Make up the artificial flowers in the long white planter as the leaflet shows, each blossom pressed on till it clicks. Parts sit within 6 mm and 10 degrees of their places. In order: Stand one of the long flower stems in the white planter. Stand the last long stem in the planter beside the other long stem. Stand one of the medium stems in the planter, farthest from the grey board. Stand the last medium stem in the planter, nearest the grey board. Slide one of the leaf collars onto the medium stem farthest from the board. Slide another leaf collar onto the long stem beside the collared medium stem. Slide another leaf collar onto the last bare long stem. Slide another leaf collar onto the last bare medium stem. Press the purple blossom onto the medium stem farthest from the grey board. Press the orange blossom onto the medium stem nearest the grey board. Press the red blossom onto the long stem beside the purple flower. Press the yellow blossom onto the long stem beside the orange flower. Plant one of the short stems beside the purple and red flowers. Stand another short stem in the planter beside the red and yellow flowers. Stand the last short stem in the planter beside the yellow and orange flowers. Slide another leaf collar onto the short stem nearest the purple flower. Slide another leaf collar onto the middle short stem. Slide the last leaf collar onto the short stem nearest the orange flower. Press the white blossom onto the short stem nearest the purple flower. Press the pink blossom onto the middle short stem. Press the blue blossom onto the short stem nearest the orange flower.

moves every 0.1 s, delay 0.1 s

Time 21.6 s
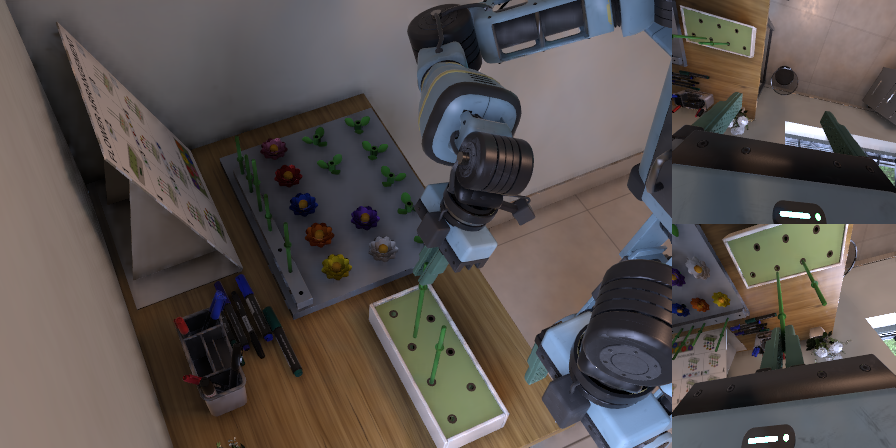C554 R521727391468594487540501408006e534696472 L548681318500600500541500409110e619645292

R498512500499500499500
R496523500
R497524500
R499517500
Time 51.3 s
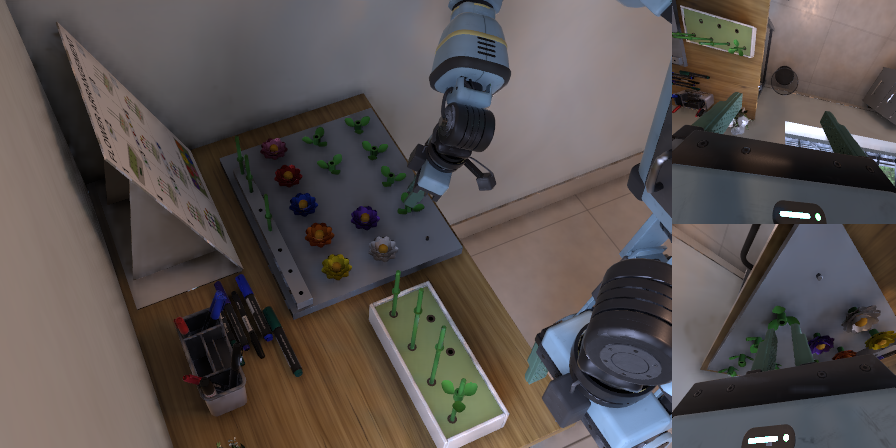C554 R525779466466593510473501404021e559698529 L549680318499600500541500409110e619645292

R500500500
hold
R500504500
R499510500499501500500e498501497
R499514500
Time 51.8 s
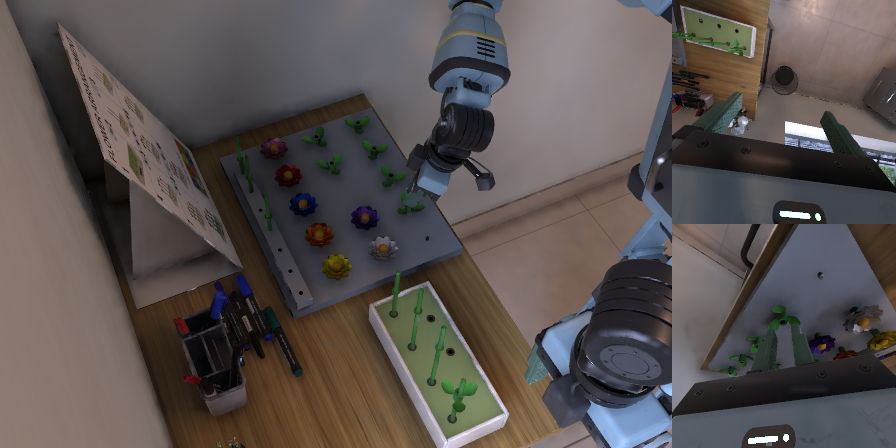C554 R525780466466593510473501404021e558698529 L549680318499600500541500409110e619645292

R498512500
R499509500
hold
hold
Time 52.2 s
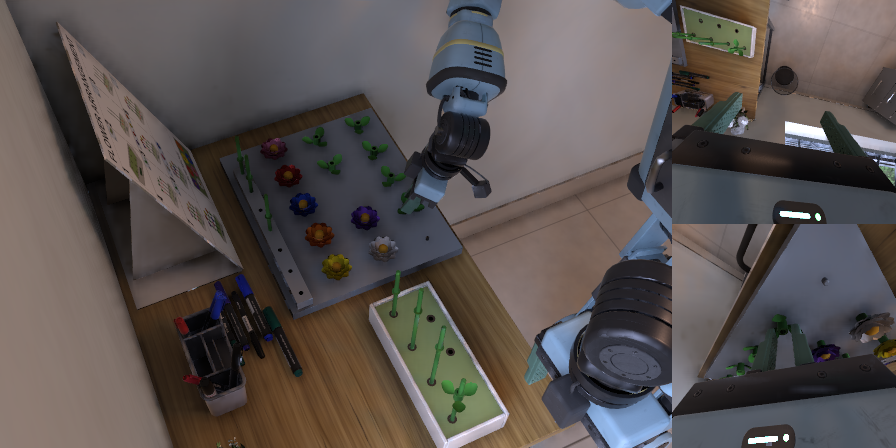C554 R524785466466594510472500404021e558700528 L548681318500600500541500409110e619645292

hold
R500500501500500500479
hold
hold
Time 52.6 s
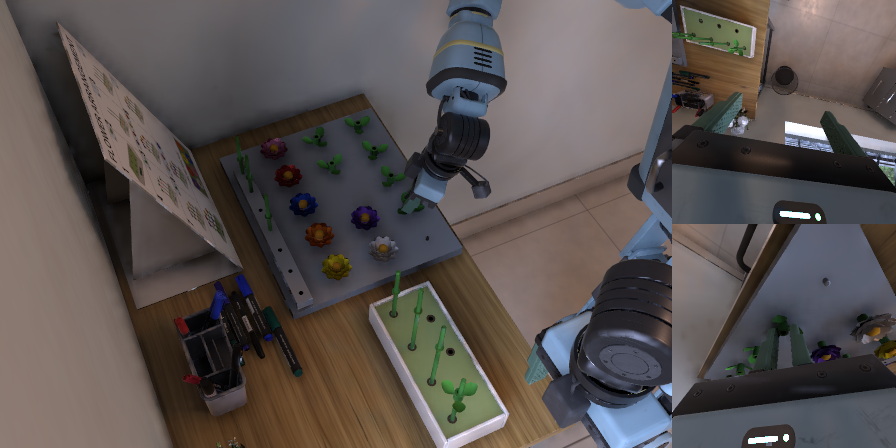C554 R524785466466594510472500404013e558699528 L548681318499600500541500409110e619645292

hold
R500496500
R500488500
R500477495500498500500
R501465485500495500500
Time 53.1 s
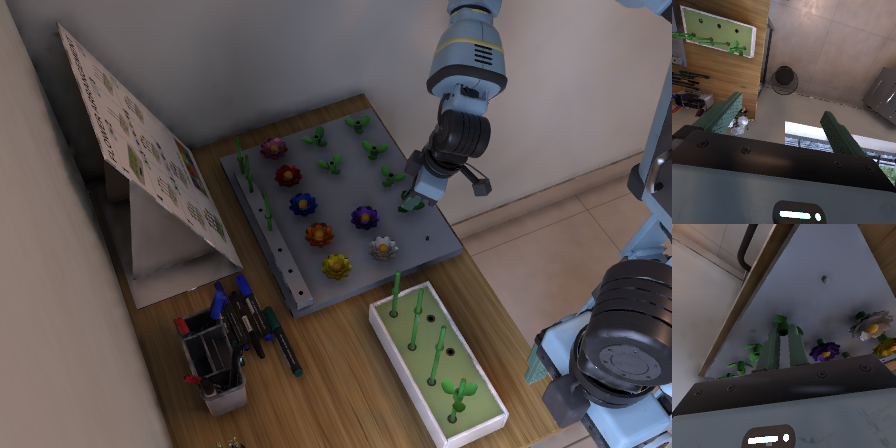C554 R524781466466594510473500404013e558697529 L548681318500600500541500409110e619645292

R502460475501493500500
R503463467501493500500
R504467461500492500500
R504469458500491500500e480504472
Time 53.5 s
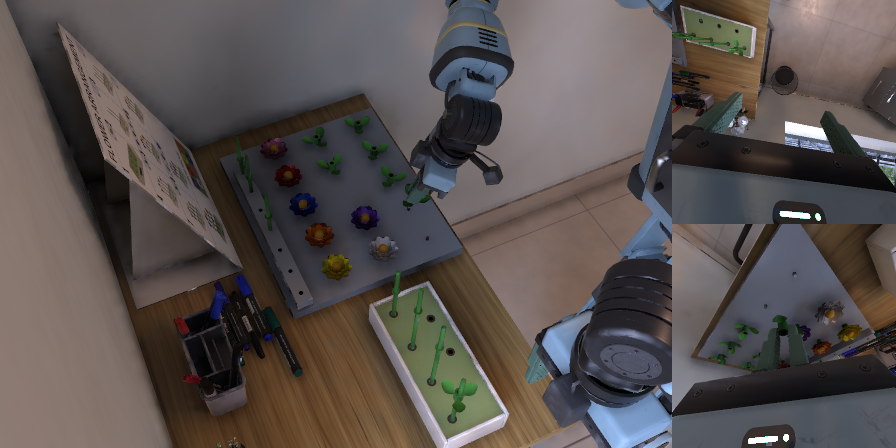C554 R525765454465593506483500402013e553697524 L549681318499600500541500409110e619645292

R504471457500490500500e478503468
R503471456500489500500e479503466
R503471456500489500500e480502464
R503470456500489500500e481498462
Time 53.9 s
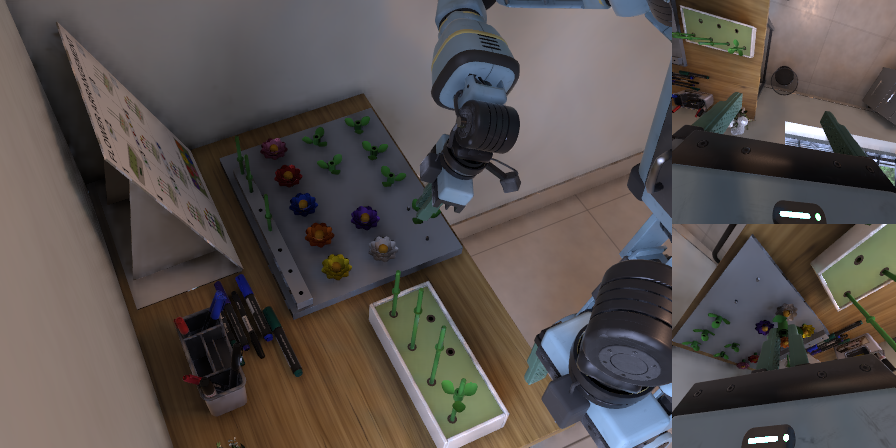C554 R527751435465593501498500400013e543698509 L548681318500600500541500409110e619645292

R504472457500489500500
R504472456500488500500
R504473456500488500500
R503474455500489500500
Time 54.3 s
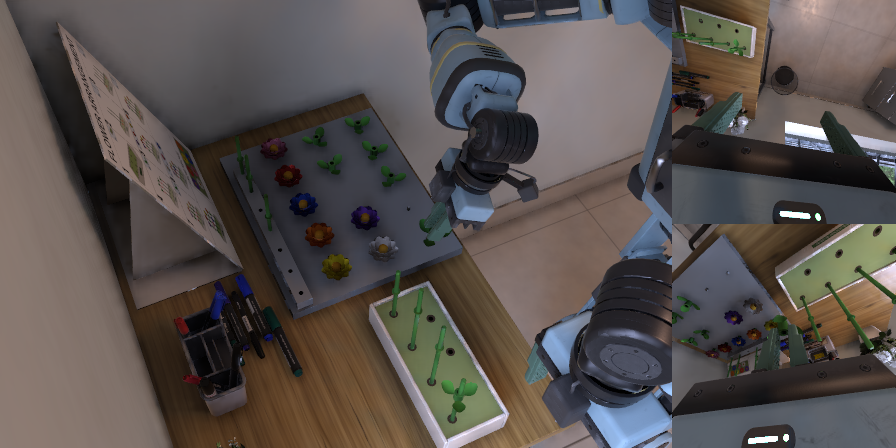C554 R528739415465594495516500401013e536696491 L548681318500600500541500409110e619645292

R503476453500490500500
R502478452500491500500e492488455
R500481451500491500500e495487455
R498484450500492500500e498489456
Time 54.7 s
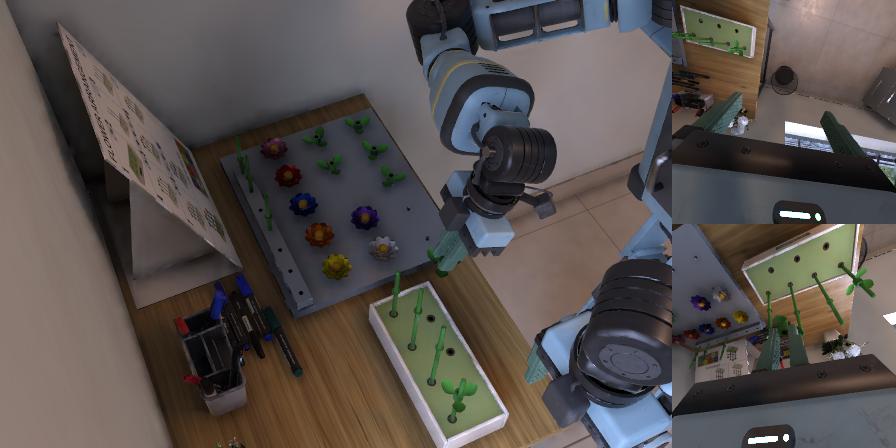C554 R529728394467594490530501405013e533692471 L548680318500600500541500409110e619645292

R498488455499494500500e501491461
R499492465499495500500
R499495479
R499498492
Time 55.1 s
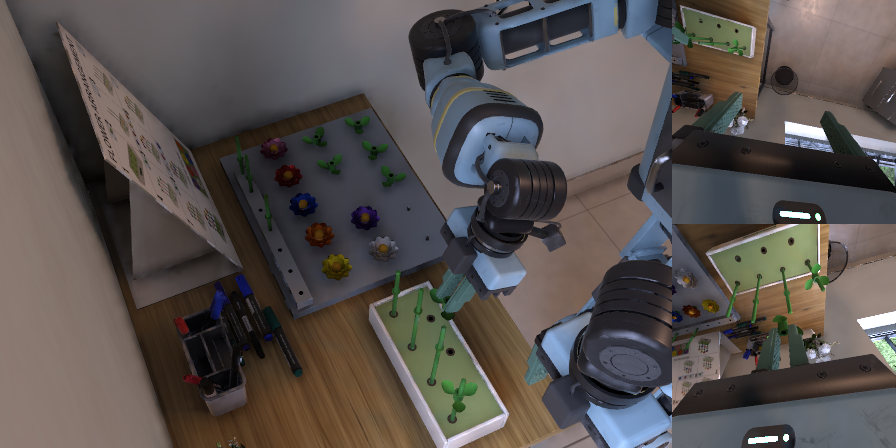C554 R528724377468594487539500408013e533689457 L548680318499600500541500409110e619645292

R500499498499499501500
R500500500
R500500501500500500500
hold
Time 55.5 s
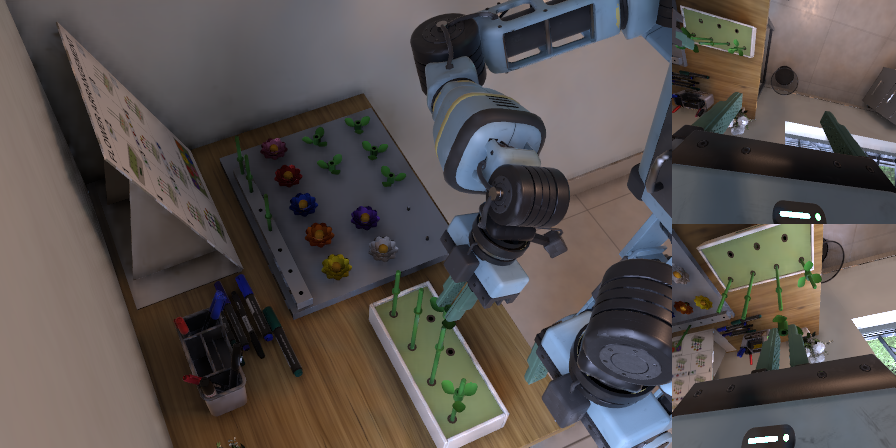C554 R528723376468594486540500408013e533689457 L548681318499600500541500409110e619645292

R500502500
R499512500
R498522500501500499500
R498522500
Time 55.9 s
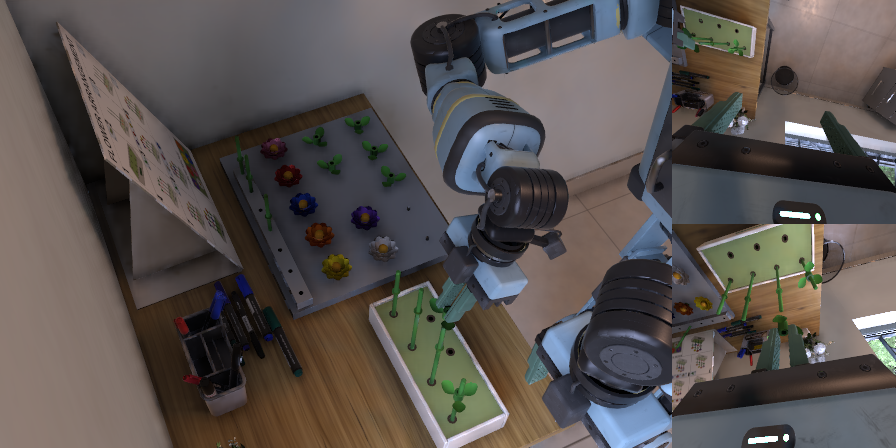C554 R528727376468594487539500408013e534691458 L549681318499600500541500409110e619645292

R500519500500500500500
R501519500
R501523501
R500525501
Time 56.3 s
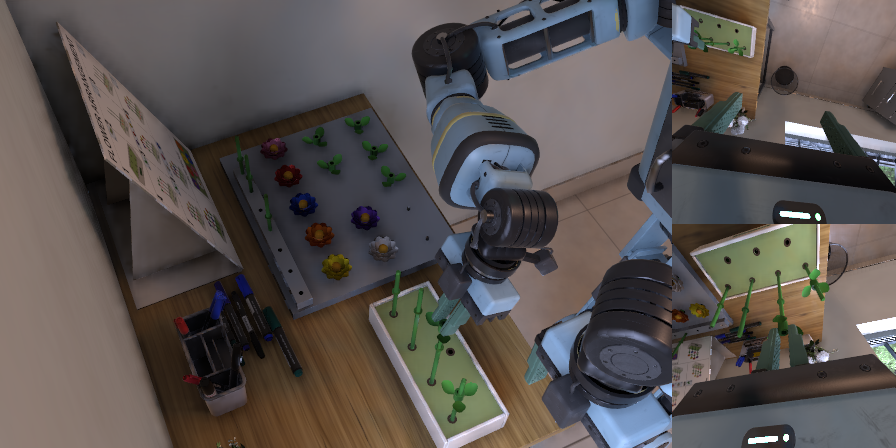C554 R528736376468594487539501408013e535696459 L549680318499600500541500409110e619645292

R500526500
R500520500e502506501
R500513500
R500505500
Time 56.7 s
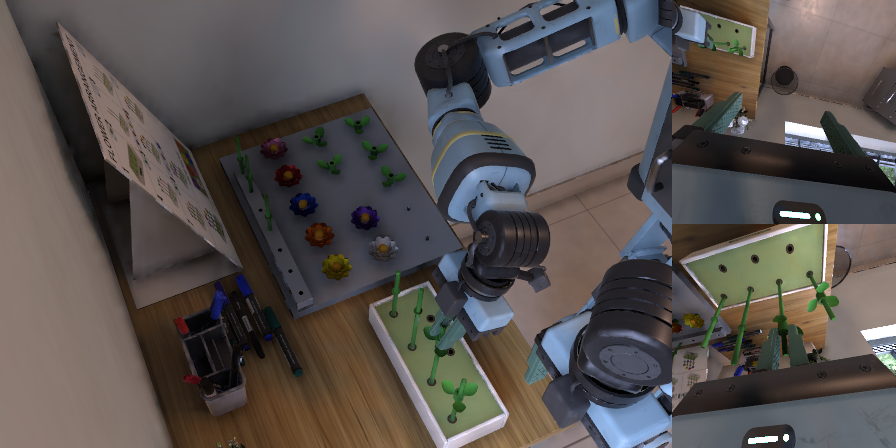C554 R528746376468594487539501408013e536699459 L548681318500600500541500409110e619645292

hold
R500500500
hold
hold
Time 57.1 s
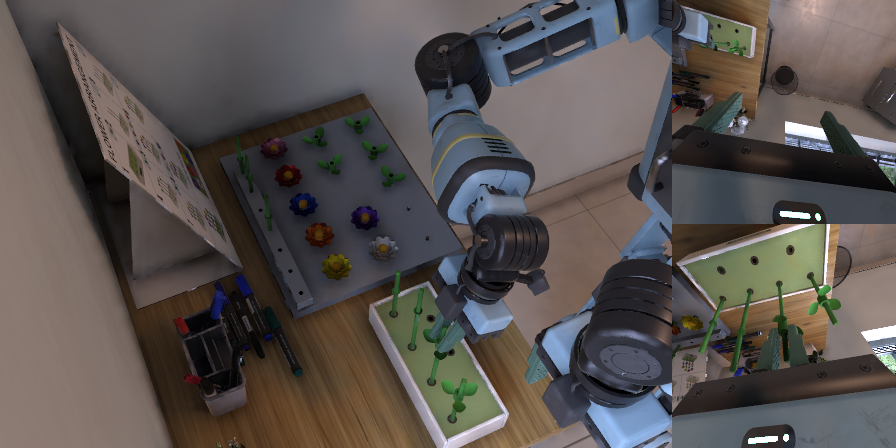C554 R528747376468594487539501408013e536699459 L548680318499600500541500409110e619645292

R500500500500500500510
R500500500500500500508
hold
hold
